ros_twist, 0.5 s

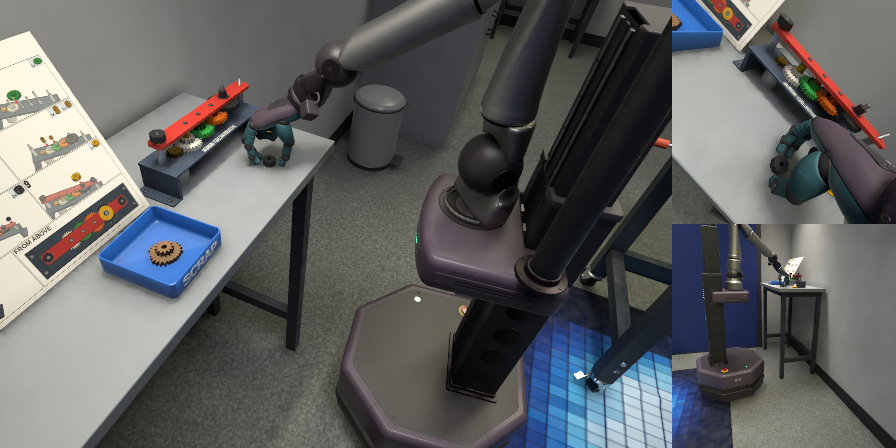R 490 48 836, 0 -1 -100, 99 12 0, 33, tips 15 23 124, 24 70 125, 6 71 125, -10 40 67, -21 39 60. Base. Camera 230 742 1357, 11 -73 -68, -96 -25 10

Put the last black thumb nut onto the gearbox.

twist: {linear: {x: 0.000, y: 0.001, z: 0.000}, angular: {x: 0.00, y: 0.00, z: 0.00}}
gripper: {position: 0.022}
thumb: {thumb_x: 0.000, thumb_y: 0.010, thumb_z: 0.000}
index: {index_x: 0.000, index_y: -0.009, index_z: 0.001}
middle: {middle_x: 0.000, middle_y: -0.008, middle_z: 0.000}
ring: {ring_x: 0.000, ring_y: 0.000, ring_z: 0.000}
little: {little_x: 0.000, little_y: 0.000, little_z: 0.000}
cmd_vel: {linear: {x: 0.000, y: 0.000}, angular: {z: 0.000}}
